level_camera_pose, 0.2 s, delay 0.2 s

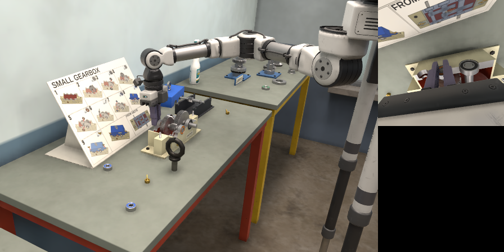R -92 498 1187, 8 100 -4, 46 0 89, 11. Base. Camera 569, 2 40 92, 100 -5 0
R477624547508600496546500589011 B500500500

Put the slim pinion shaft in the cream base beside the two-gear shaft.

R477617549508600495546500589023
